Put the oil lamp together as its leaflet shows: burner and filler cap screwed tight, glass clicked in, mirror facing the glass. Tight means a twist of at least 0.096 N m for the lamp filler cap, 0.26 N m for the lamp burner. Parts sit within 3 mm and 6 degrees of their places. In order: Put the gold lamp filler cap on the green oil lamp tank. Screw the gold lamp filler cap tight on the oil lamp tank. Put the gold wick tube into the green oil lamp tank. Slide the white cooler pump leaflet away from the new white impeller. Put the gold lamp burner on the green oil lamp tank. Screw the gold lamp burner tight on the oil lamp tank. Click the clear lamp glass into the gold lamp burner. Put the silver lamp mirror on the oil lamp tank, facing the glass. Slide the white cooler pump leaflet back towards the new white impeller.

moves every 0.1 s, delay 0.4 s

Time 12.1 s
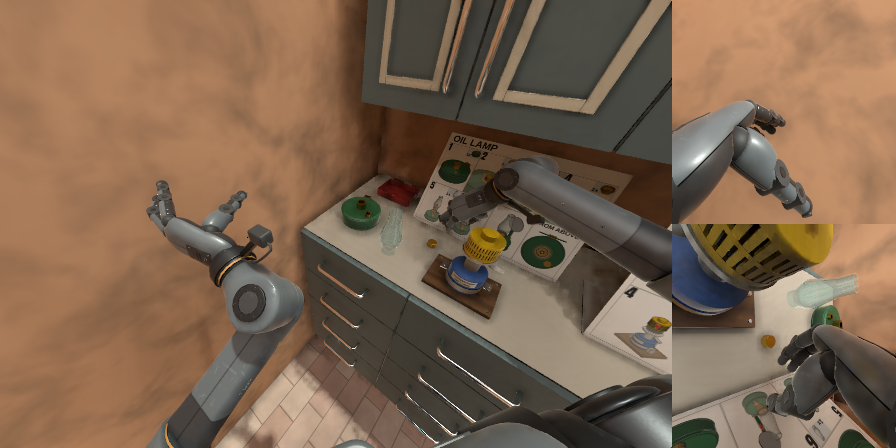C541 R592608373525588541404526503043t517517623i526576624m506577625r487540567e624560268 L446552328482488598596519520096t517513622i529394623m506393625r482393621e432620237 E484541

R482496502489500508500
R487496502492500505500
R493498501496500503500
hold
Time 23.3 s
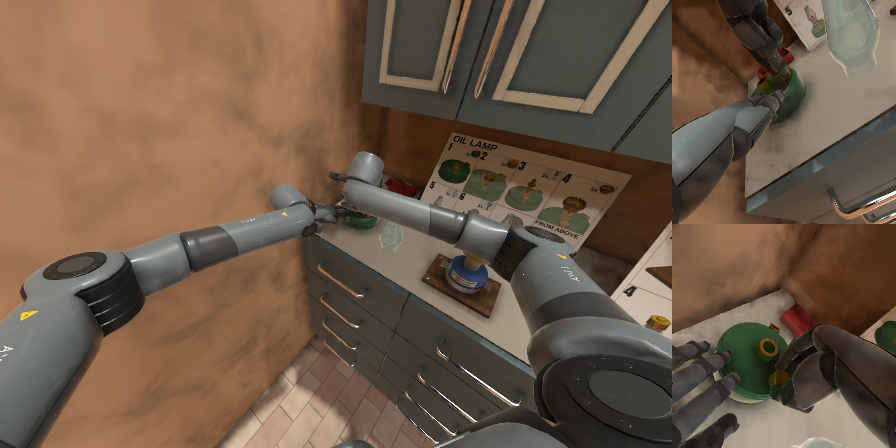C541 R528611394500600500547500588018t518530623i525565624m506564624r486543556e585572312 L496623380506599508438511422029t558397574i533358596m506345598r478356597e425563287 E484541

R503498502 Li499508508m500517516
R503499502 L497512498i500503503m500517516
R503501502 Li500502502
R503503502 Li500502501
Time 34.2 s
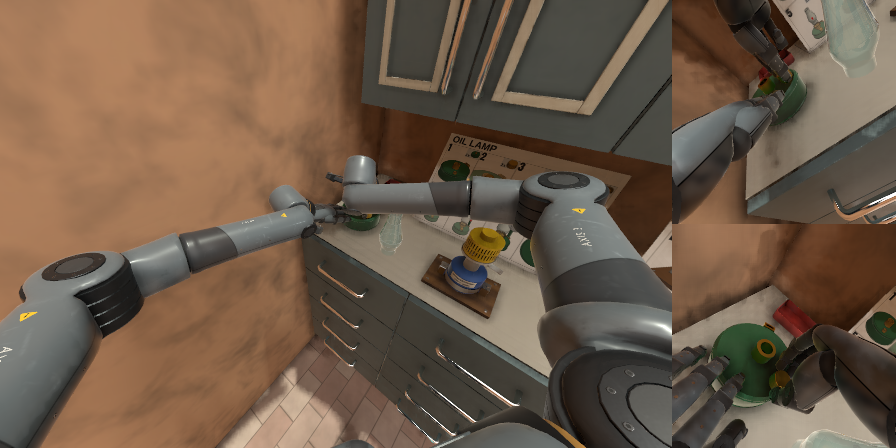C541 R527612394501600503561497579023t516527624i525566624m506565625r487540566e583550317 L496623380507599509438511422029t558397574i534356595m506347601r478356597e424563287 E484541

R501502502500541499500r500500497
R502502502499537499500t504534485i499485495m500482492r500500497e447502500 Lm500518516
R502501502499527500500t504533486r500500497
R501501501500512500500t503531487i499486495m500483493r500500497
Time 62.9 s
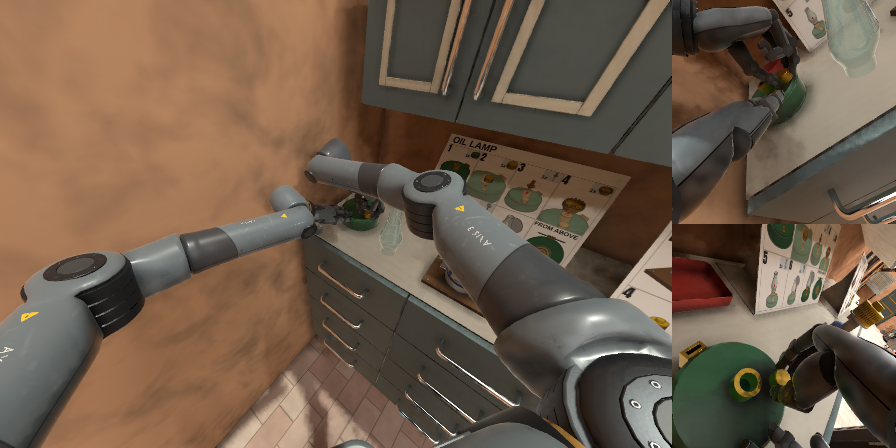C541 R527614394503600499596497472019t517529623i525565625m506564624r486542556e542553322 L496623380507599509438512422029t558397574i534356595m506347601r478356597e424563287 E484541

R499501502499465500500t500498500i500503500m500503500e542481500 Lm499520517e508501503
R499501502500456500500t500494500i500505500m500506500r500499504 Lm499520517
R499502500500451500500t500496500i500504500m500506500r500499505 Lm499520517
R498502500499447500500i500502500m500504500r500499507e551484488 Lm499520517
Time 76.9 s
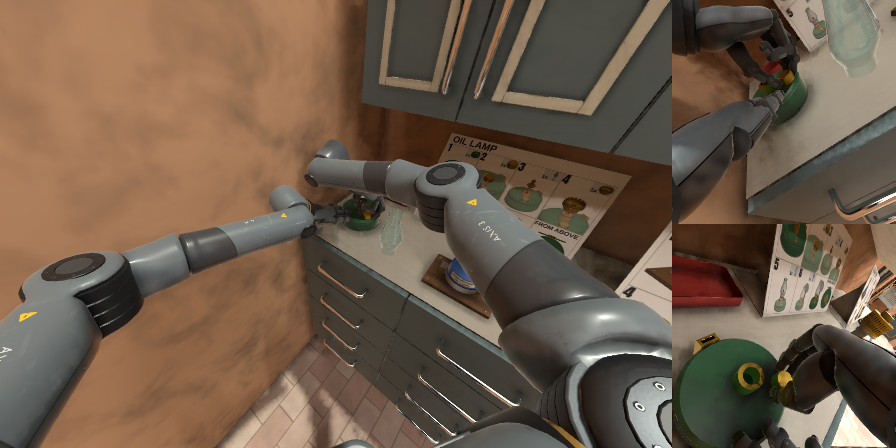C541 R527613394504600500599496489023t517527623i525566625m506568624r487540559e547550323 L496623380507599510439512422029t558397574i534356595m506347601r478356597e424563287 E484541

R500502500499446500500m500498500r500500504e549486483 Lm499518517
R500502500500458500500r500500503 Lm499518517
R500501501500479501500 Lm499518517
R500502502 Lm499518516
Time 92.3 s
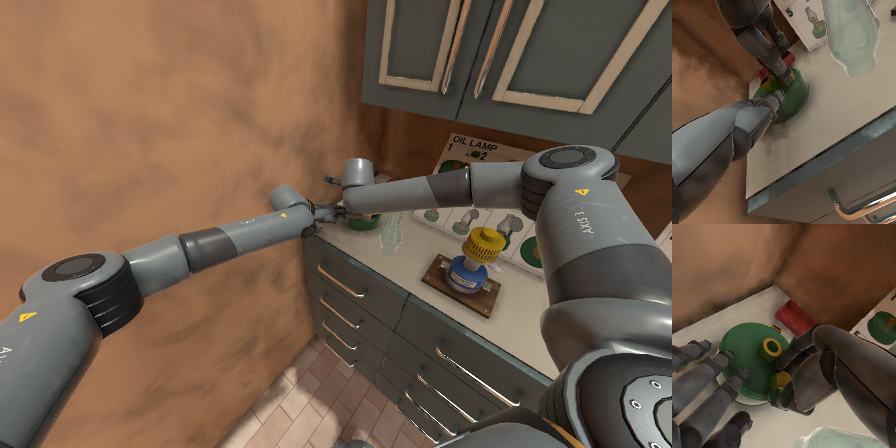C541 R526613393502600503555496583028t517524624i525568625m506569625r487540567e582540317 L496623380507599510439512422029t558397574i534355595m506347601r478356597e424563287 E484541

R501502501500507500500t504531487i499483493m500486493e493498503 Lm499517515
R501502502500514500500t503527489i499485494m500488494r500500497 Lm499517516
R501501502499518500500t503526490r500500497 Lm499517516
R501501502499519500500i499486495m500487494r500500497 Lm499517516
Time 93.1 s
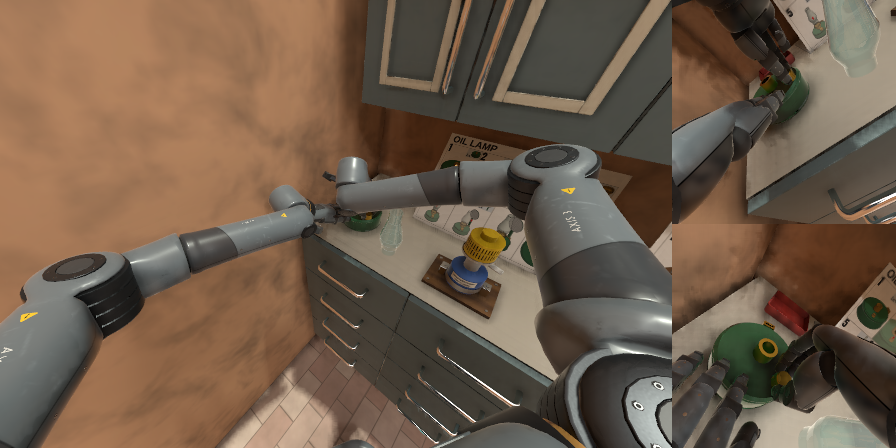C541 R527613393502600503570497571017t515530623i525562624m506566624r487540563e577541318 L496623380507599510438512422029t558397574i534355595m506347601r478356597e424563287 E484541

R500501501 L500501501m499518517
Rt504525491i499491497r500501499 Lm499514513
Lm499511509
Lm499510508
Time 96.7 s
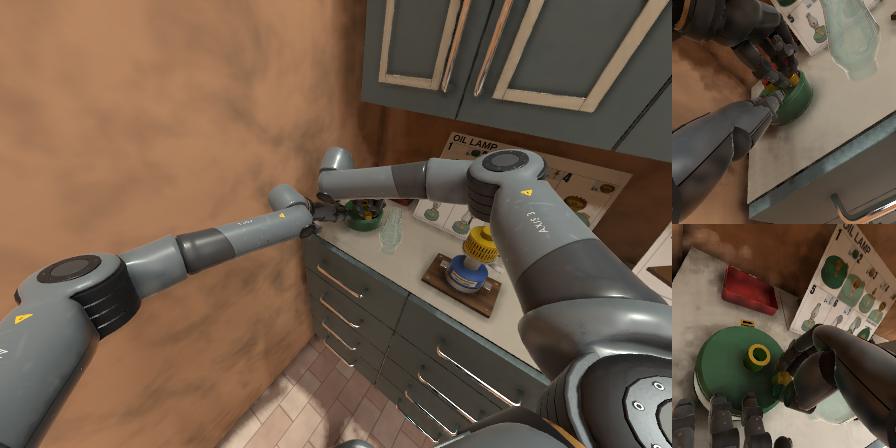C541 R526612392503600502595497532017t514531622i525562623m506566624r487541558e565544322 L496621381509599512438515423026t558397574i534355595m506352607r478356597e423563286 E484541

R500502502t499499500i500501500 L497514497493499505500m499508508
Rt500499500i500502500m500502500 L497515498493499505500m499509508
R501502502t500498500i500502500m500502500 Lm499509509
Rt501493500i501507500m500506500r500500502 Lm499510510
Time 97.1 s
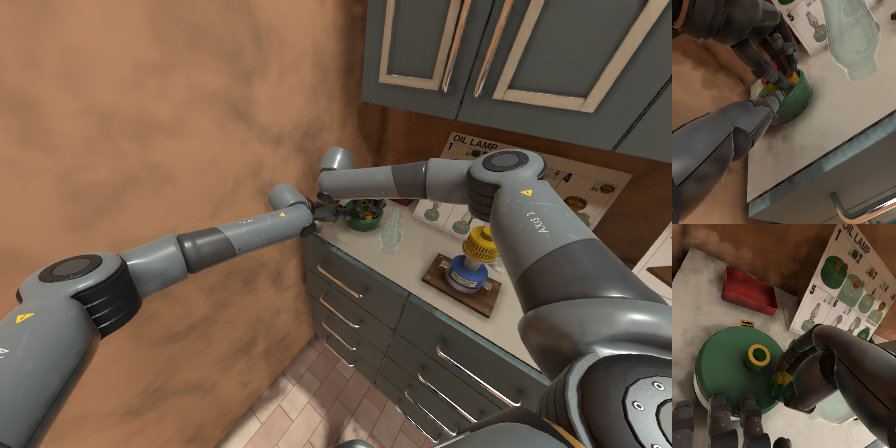C541 R527612392503600502595497532019t514530623i525563624m506567624r487541557e566544322 L496621381508599511438513422027t558397574i534355595m506350605r478356597e423563287 E484541

Rt502493500i501508501m500505500r500499505 Lm499512512
Rt502495500i501506501m500502500r500499506 Lm499512512
Rt502498501i500501501m500498500r500500506 Lm499513513
Ri500499500 Lm499513513
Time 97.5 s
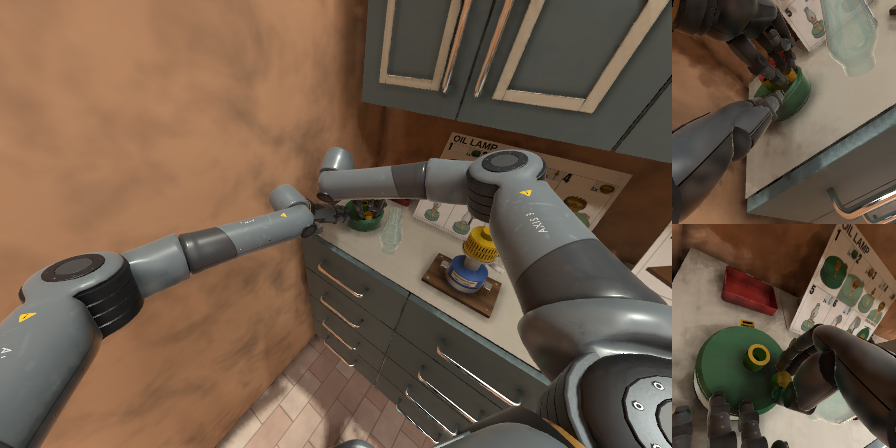C541 R527612392503600502595497532024t514527623i525566624m506570624r487541558e566544322 L496622380507599510438512422029t558397574i534355595m506346600r478356597e424563287 E484541

R500502502499501500500t501505500i500496500m500496500r500500503 Lm499513513
R501502501t501511500i499491500m500492500 Lm499513513
R502502500500501499500t501504500i500496500m500497500 Lm499514514
R502502501500501499500t501513497i500494498m500494498r500500498 Lm499514514
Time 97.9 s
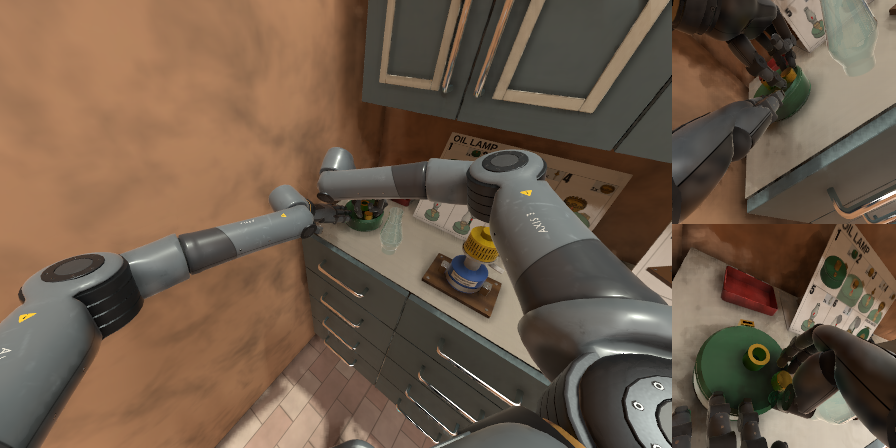C541 R527612392503600502595497532035t516521623i526572625m506572624r487540565e566544322 L496622380507599510438512422029t558397574i534355595m506346600r478356597e424563287 E484541

Rt502525491i499489496m500489495r500500497 Lm499514514
R501502502499501500500t504537483i499483494m500483492 Lm499515514
R501502502500502500500t504534484m500484493r500500497 Lm499515515
R502502502500502500500t505535484i499482494m500483493r500500497 Lm499515515
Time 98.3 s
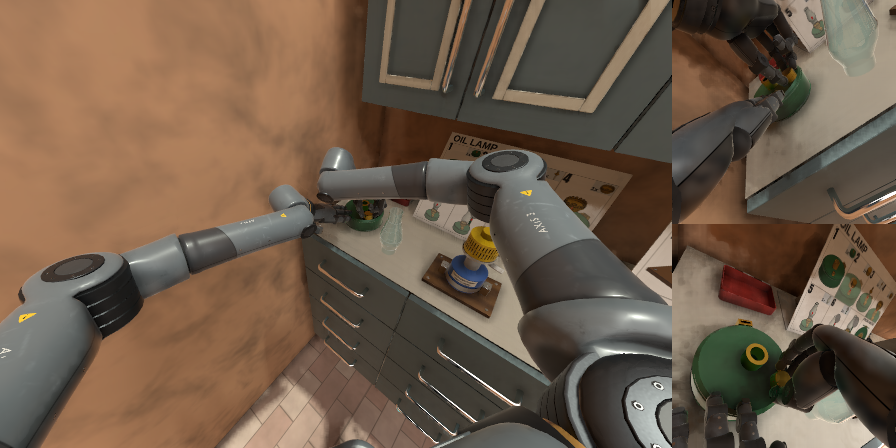C541 R527612392504600502595496530023t517527624i525566625m506567625r487540567e566544322 L496622380507599510438512422029t558397574i534355595m506346600r478356597e424563287 E484541

R502501502500503500500r500500497 Lm499515515
R502501502499506500500r500500497 Lm499516515
R501502502499508500500r500500497 Lm499516515
R501502501500509500500 Lm499516515
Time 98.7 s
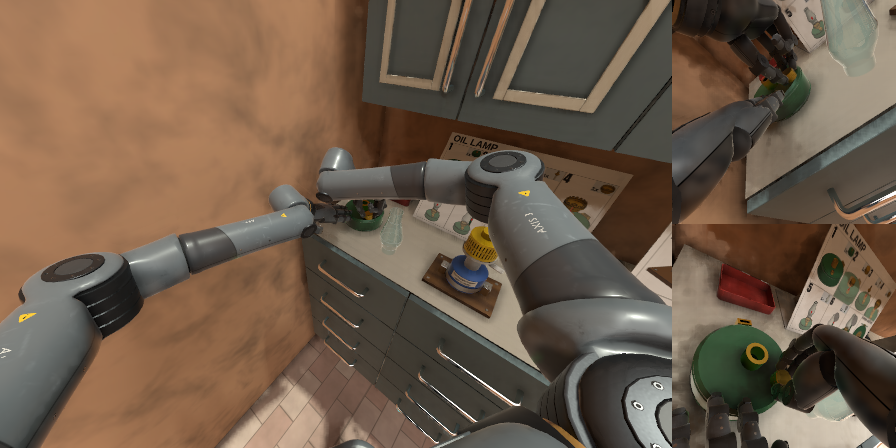C541 R527612392504600502596496529017t517531623i525565624m506566623r487540563e565544322 L496622380507599510438512422029t558397574i534355595m506346600r478356597e424563287 E484541

R501502501500509500500t506533485i499484494m500484493r500501498 Lm499516515
R502502501499506500500 Lm499516515
R502502501499504500500t507532486i499485495r500501499 Lm499517515
R502502502500503500500r500501499 Lm499517516
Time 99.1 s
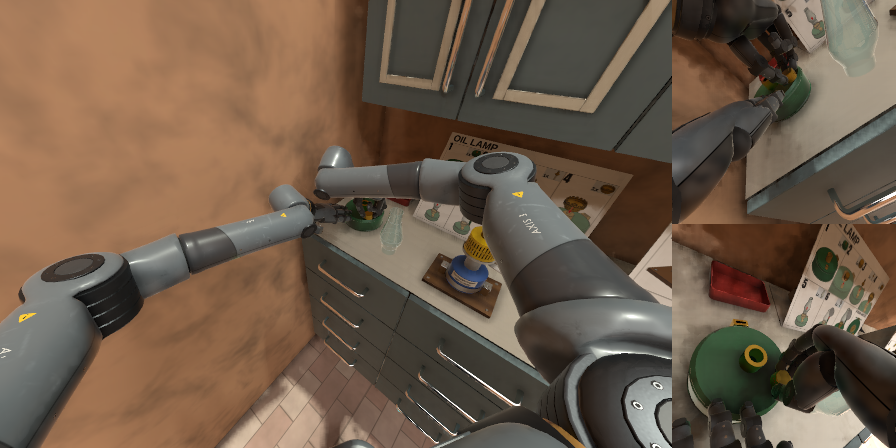C541 R527612392504600501598496520017t515531623i525564624m506565624r487540559e563545322 L496622380507599510438512422029t558397574i534355595m506346600r478356597e424563287 E484541

R502502501500503500500m500485493r500501499 Lm499517516
R502502501500503500500t508531486i499486495r500501499 Lm499517516
R501502502500503500500t508531487m500485494r500501499 Lm499518516
Lm499518517
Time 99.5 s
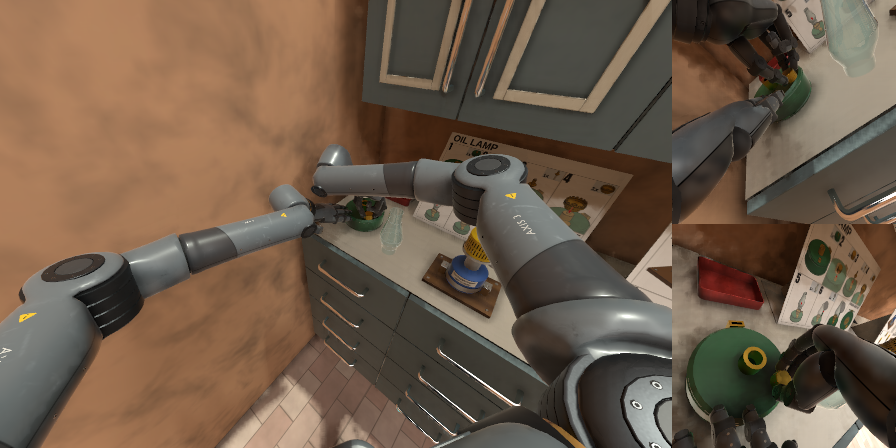C541 R527612392503600500599496513017t514531623i525564624m506565624r487541558e561546323 L496622380507599510438512422029t558397574i534355595m506346600r478356597e424563287 E484541

Lm499518517
Lm499518517
Lm499518517
Lm499519517
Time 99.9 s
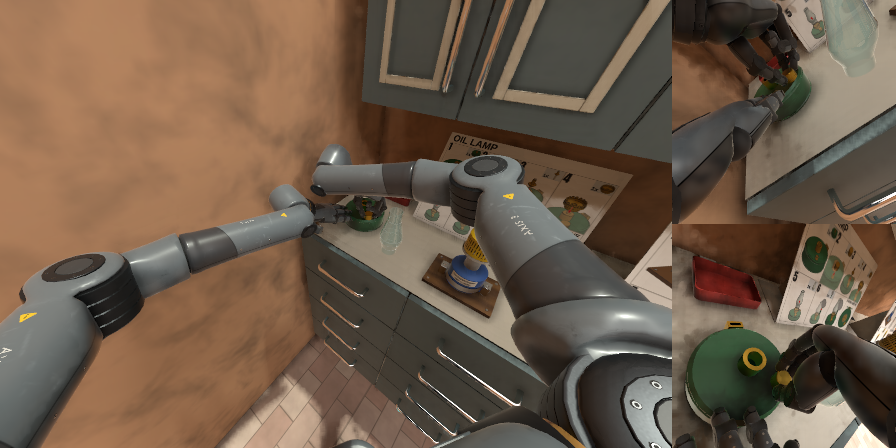C541 R527612392503600501599497510017t514531623i525564624m506566624r486542557e560547323 L496622380507599510438512422029t558397574i534355595m506346600r478356597e424563287 E484541

Rt509531487i499487496 Lm499519517
Lm499519517
Lm499519517
Lm499519517
R501502501 Lm499519517
Lm499519517
Lm499519517
Lm499519517
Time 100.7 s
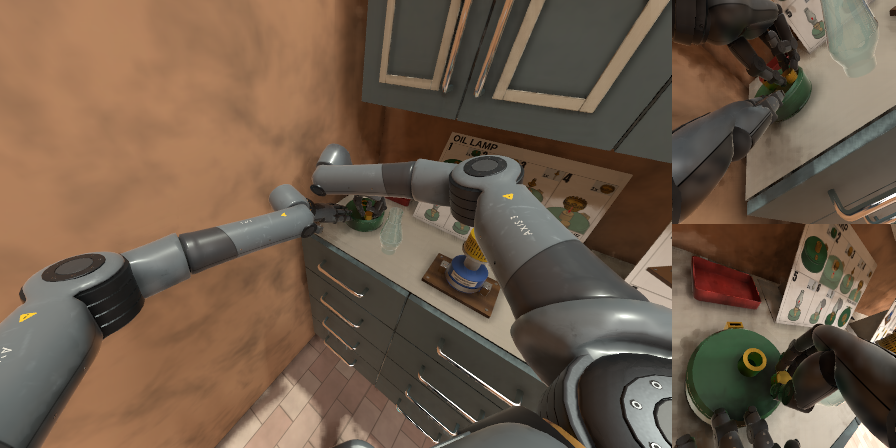C541 R527612392503600501599497510017t518531623i525563624m506565624r486543556e560547323 L496622380507599510438512422029t558397574i534355595m506347601r478356597e424563287 E484541

Lm499519517
Rt505530488 Lm499520517
Lm499520517
R501502502499502500500 Lm499520517
R501502502499504500500 Lm499520517
R501502502500506500500 Lm499519517
R501502502500507500500 Lm499519517
R501502502500507500500 Lm499519517
R501502502500507500500t505529488i499490497 Lm499520518
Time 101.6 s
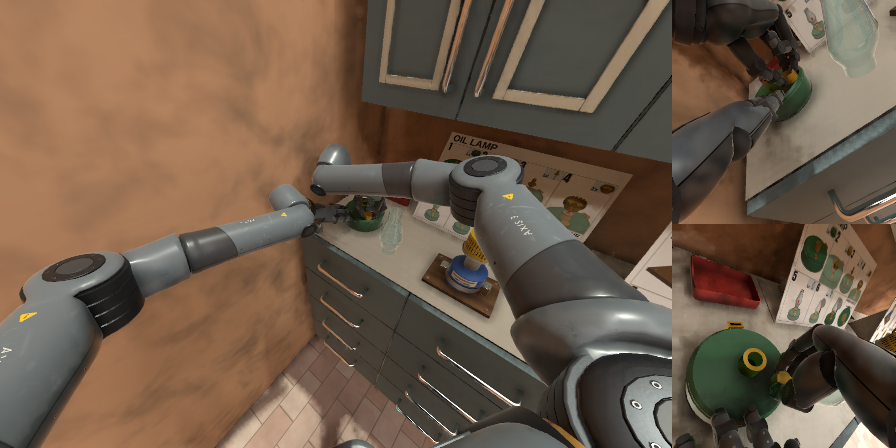C541 R527612392503600501600497509017t518531623i525563624m506565624r486543556e559547323 L496622380507599510438512422029t558397574i534355595m506347601r478356597e424563287 E484541

R501502501500505500500 Lm499520518
Rt501527488 Lm499520518
R501502501499501500500t501527489 Lm499520518
Lm499520518
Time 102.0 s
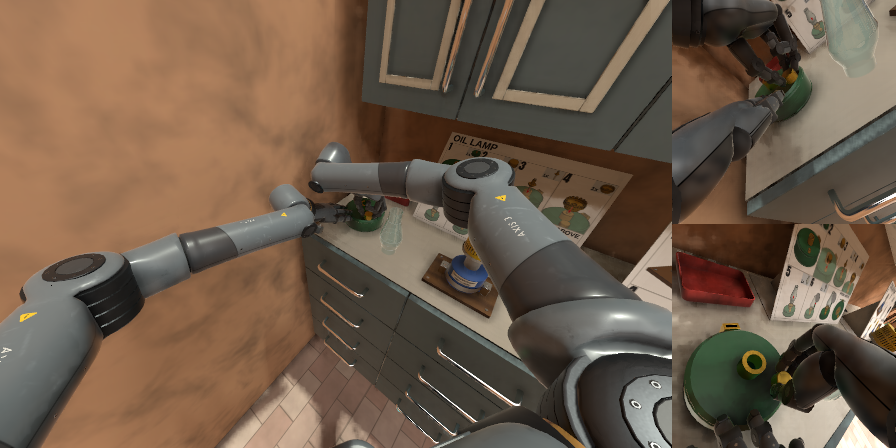C541 R527612392503600500600497500017t518531623i525562624m506566624r486543556e557548323 L496622380507599510438512422029t558397574i534355595m506347601r478356597e424563287 E484541

Lm499520518
Lm499520518
Lm499520518
Rt500526489i499492497 Lm499520518
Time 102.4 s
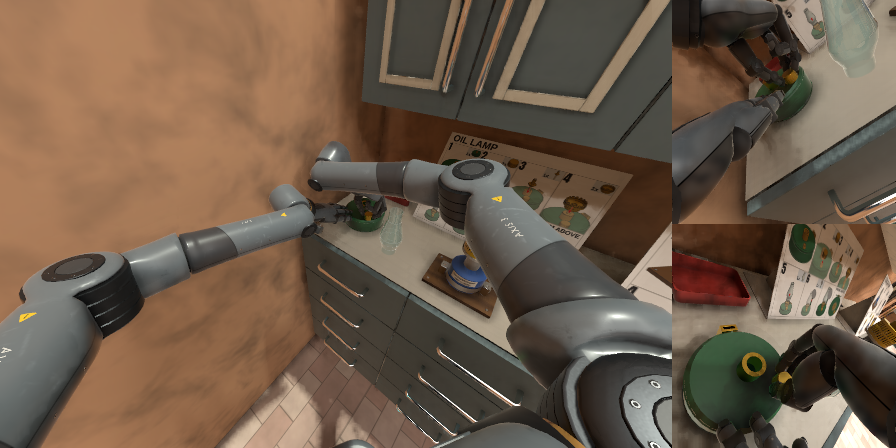C541 R527612392503600500600497496015t520532623i525561624m506566624r486543556e556548323 L497622380507599510438512423029t558397574i534355595m506347601r478356597e424563287 E484541

Lm499520517
Lm499520517
Lm499520517
Rt500527488m500485493 Lm499520517
Lm499520517
Lm499520517 E495500
Lm499520517 E477499
Lm499520517 E448497
Lm499520517 E415496
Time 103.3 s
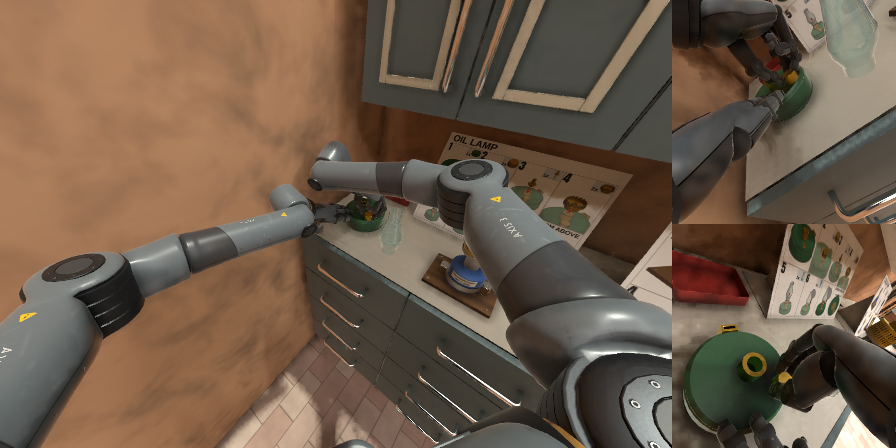C541 R527612392503600500600497495015t519531623i525561623m506566624r486543556e556548323 L497622380507599510438512423029t558397574i534355595m506347601r478356597e424563287 E484541

Rt499527489m500484493 Lm499520517 E384494
Lm499520517 E363493
Lm499520517 E352492
Lm499520517 E355493
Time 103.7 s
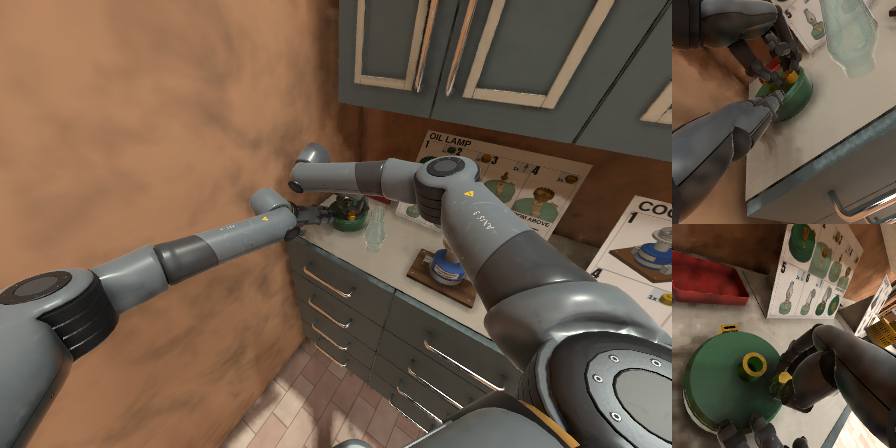C541 R507613393503600500600497507015t519531623i525561623m506566624r486543556e543549329 L477622378506599511448512416029t558397574i534355595m506347601r478356597e417563277 E477541

Lm499520517 E369494
Lm499519517 E395495
Lm499519517 E428496
Lm499519517
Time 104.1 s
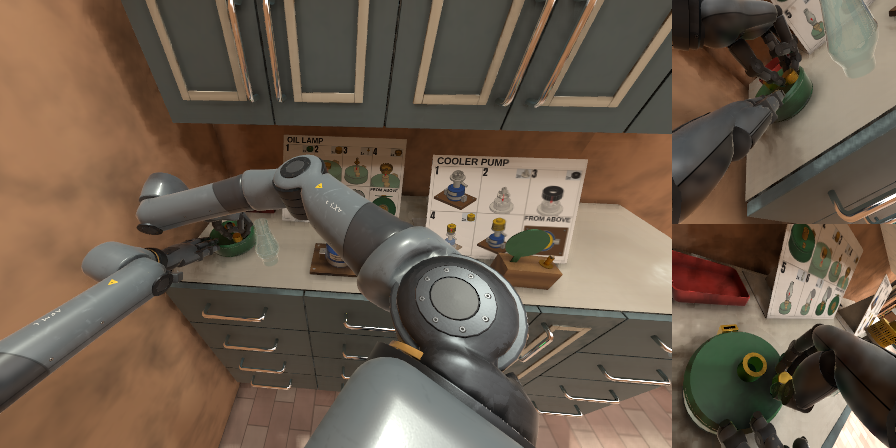C539 R414613368503600502579497561015t518531623i525561623m506566624r486543556e480549333 L398623339499599512502512401029t558397574i534355595m506347601r478356597e403564221 E444539

Lm499520518
Lm499520518
Lm499520518
Rt498527489i500493498 Lm499520518
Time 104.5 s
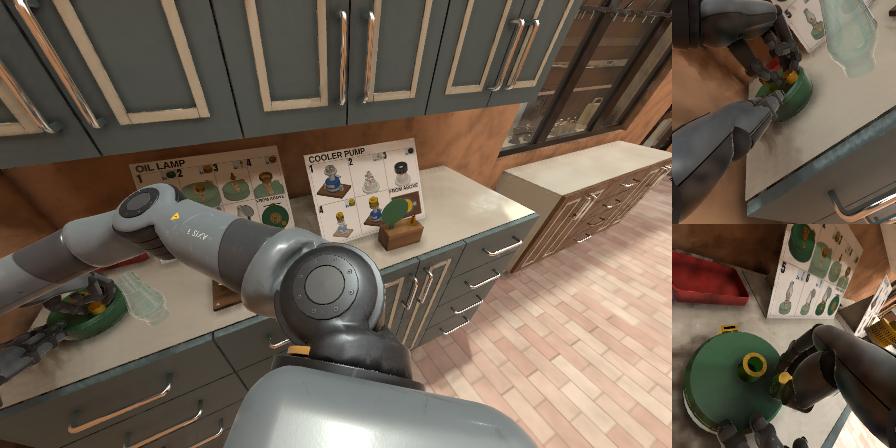C538 R362614316502600503546497589015t518531623i525561623m506566624r486543556e436550313 L359623283494599510544512411029t558397574i534355595m506347601r478356597e414565178 E419538

Lm499520518
Lm499520518
Lm499520517
Lm499519517
Lm499520517
Lm499520517
Rt498517494i500496499m500490496 Lm499520517
R499501501t500503500i500499500m500498500 Lm499520517
Rt500499500i500501500m500501500 Lm499519517
Rt500499500i500501500m500501500 Lm499519517
Rt500499499i500502500m500502500 Lm499519516
Rt499499499i500503500m500503500 Lm499519517
Rt499492500i501509500m500508500r500499503 Lm499519517
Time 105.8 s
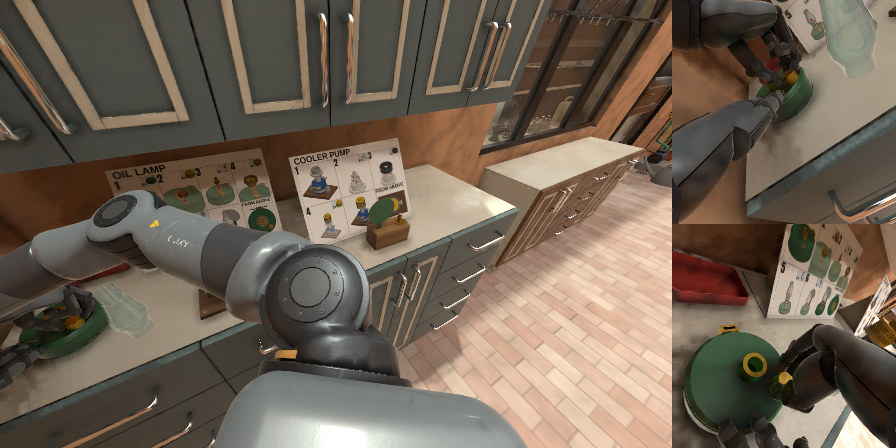C538 R359614311501600503543497590017t518530623i525561624m506566624r486543556e433550310 L357623278493599510547512413029t558397574i534355595m506347602r478356597e415565175 E417538

Rt499489500i501511500m500508500r500499505 Lm499519516
Rt499490501i501509501m500505501r500500506 Lm499519517
Rt499496501r500499506 Lm499519517
Rr500499505 Lm499519517
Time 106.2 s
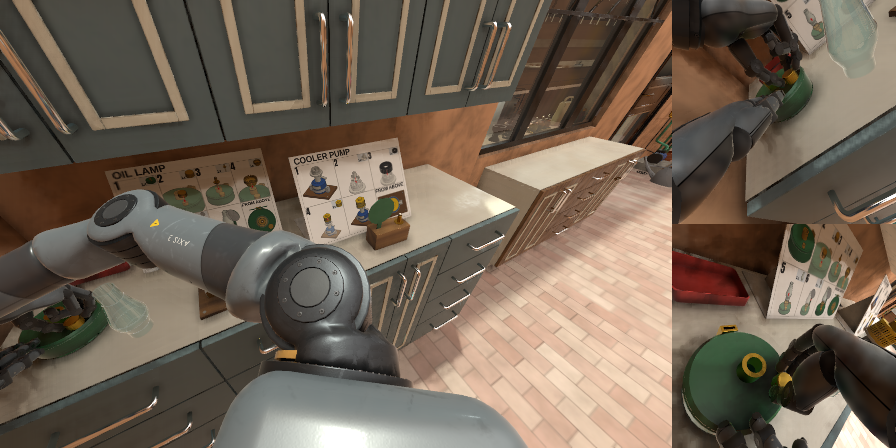C538 R359614311502600503543497590023t518527623i525564624m506569624r486543556e433550310 L357623278493599510547512413029t558397574i534355595m506347602r478356597e415565175 E417538

Rt500501500i500501500m500499500 Lm499519517
Rr500499502 Lm499520517
Lm499520517
R498497500 Lm499520517
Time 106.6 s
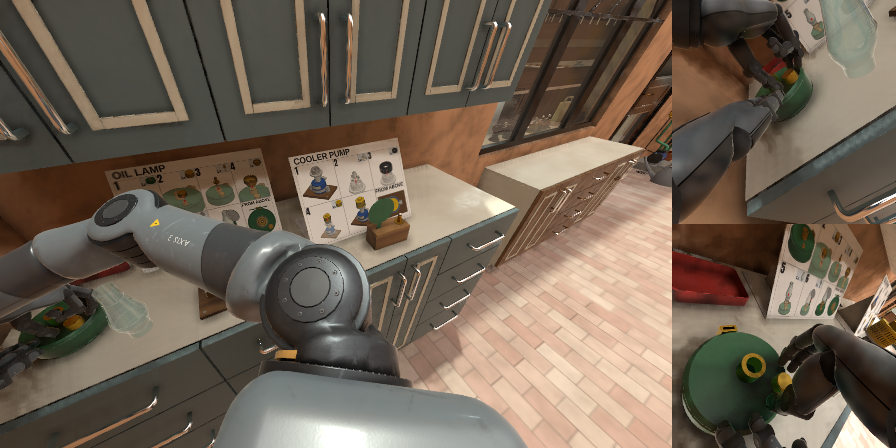C538 R359614311502600503543497590042t517517624i526575625m506576625r487541564e433550310 L357623278493599510547512413029t558397574i534355595m506347601r478356597e415565175 E417538

R497485500 Lm499519516
R496475500500499503500 Lm499519516
R493474498498495509500 Lm499519516
R490477496497491515500 L500512496m499519516
R490480492497488520500 Lm499519517
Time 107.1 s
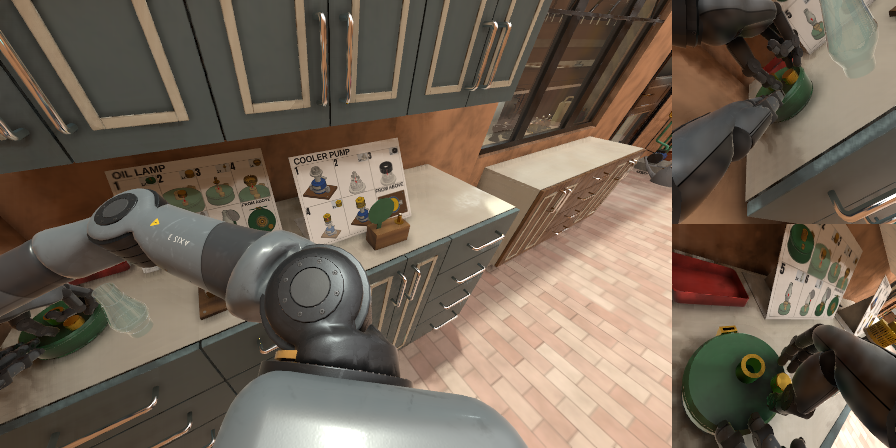C538 R359612311502600503543497590041t517518624i526575625m506575625r487540566e433550310 L357623278493599510547512413029t558397574i534355595m506347602r478356597e415565175 E417538

R493482487498485523500 L500507496m499519517
R500484482502483524500e527487531 L499495496m499519517
R506484478505482524500 L499483494m499519516
R513484476507483523500 L498475489m499516513
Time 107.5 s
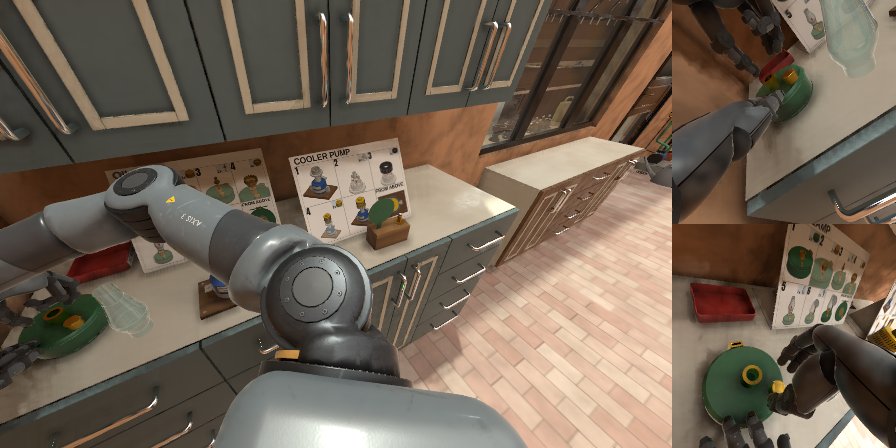C538 R355601309485599500534505594041t517518624i526575625m506575625r487540566e437544317 L357623278493599510547512413029t558397574i534355595m506347601r478356597e415565175 E417538

R519483477508484524500 L500469486m499499499
R523481480508486525500 L504469484498499498500m500485487
R526479485508489526500e526514521 L512471484497498498500m500483485e499480482
R527478493507493526500e527535522 L523471486496497497500e500477480
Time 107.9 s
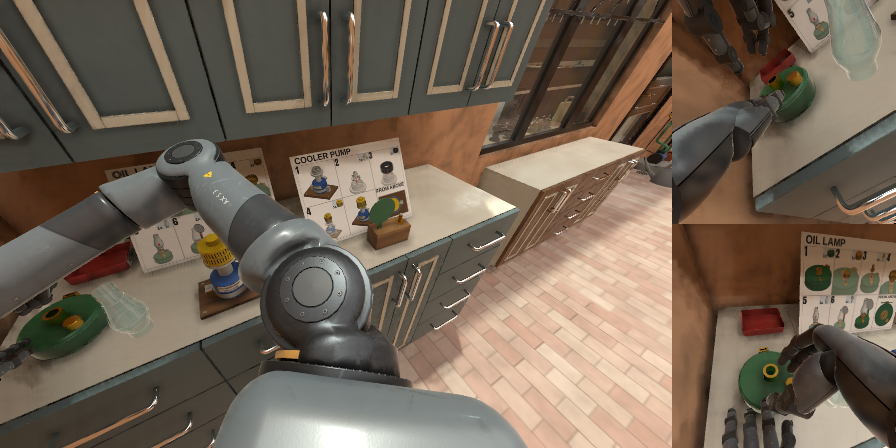C538 R356593301452587495506509599041t517518624i526575625m506575625r487540566e449538330 L358619276496600507548508413020t558397574i534355595m506364616r478356597e416562174 E417538

R527478502505497527500 L531470488494496497500m500495495
R527478513502502526500 L536468489492493497500m500498498
R528478520500506525500 L539465490491491497500
R530480529497510522500 L541463488492488499500m500499499
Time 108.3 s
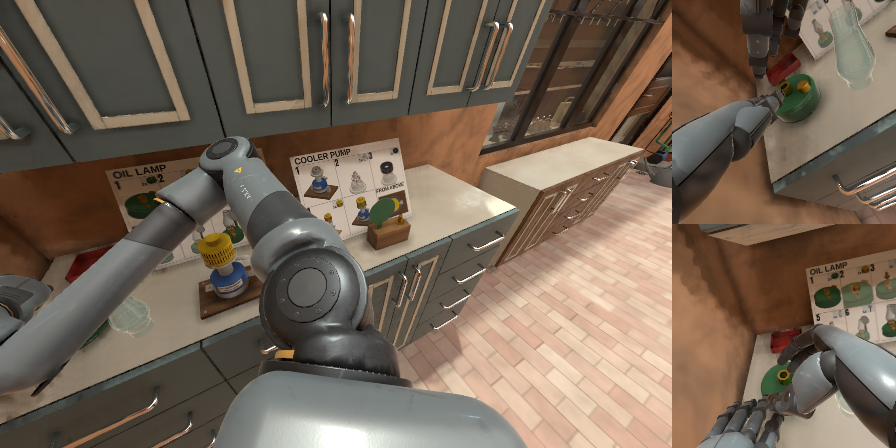C538 R365583293424565492487496599041t517518624i526575625m506575625r487540566e459540339 L361606269498600503550504414027t558397574i534355595m506351605r478356597e415555168 E417538

R533482538494515520500 L543461485496485502500
R536485545492520516500e535557493 L541464482501486503500e508477478
R538488547490523510500e530556486 L536470480506489504500e510484471
R540491546489524504500e522553479 L528478481508493503500e510492471
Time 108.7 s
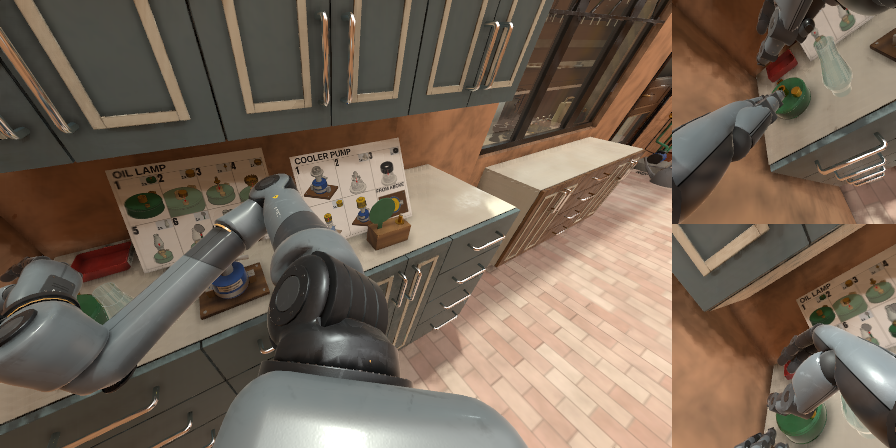C538 R376572299406533496493490599041t517518624i526575625m506575625r487540566e473561346 L377592264502600493560493420028t558397574i534355595m506348602r478356597e415545161 E417538

R543493544488525499500e513552472 L520486484508496501500
R539496536489523496500e502544471 L512492490506498500500
R529499525492517494500e491546460 L505497496502499500500
R523500518494513494500e484550446
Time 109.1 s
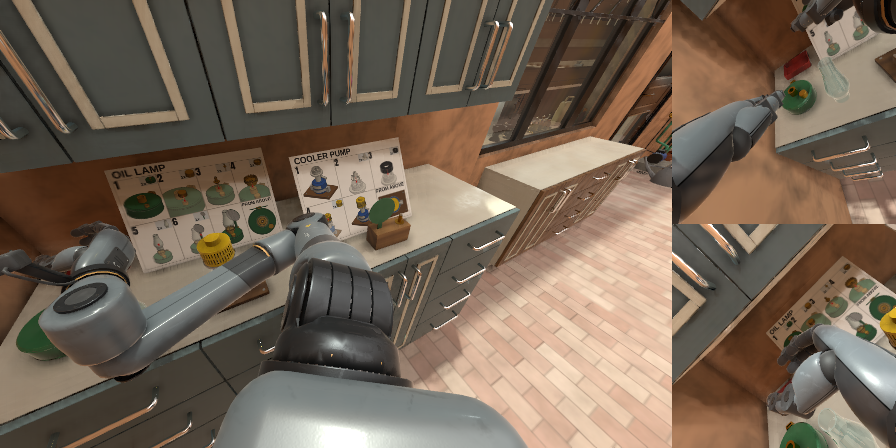C538 R391564318403515519520504598041t517518624i526575625m506575625r487540566e488583345 L393578256497600497574500432029t558397574i534355595m506347601r478356597e418536151 E417538

R521501515495513494500e480544441
R522500514495513493500e476532441
R531497514495515487500e467524433
R539496514495517482500e461513431
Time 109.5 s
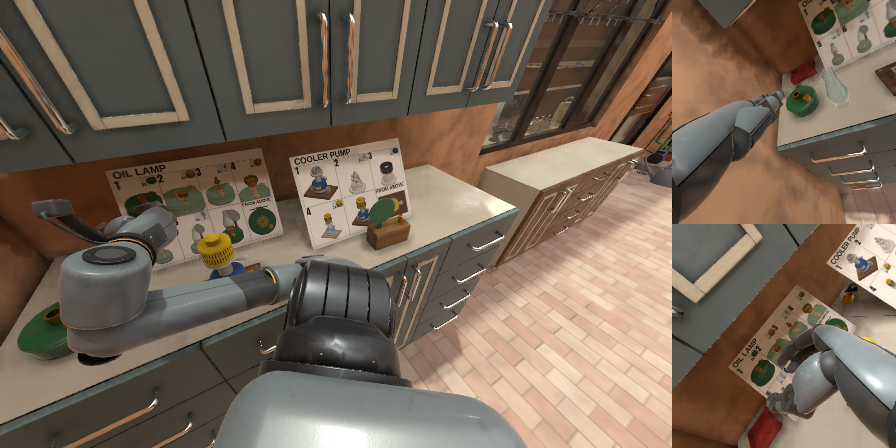C538 R407562332412524541546515588041t517518624i526575625m506575625r487540566e490602332 L397575253496600503576506435029t558397574i534355595m506347601r478356597e421535144 E417538

R537497511495516481500e464503445
R530499508495513483500e473496465
R523500506496510487500e482495478
R517500504497508491500e488496485
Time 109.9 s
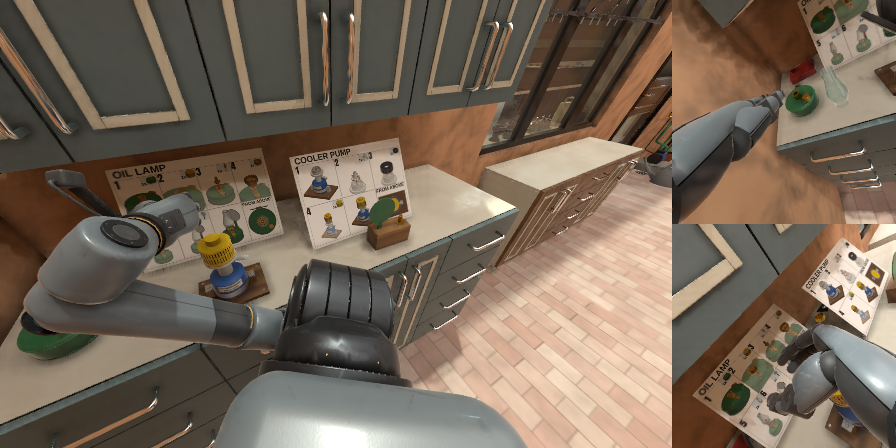C538 R420560339426538555564513576041t517518624i526575625m506575625r487540566e480617307 L397575253496600503576505435029t558397574i534355595m506347601r478356597e421535144 E417538

R508501502498504494500e493498492
L500500500
R499501500
hold
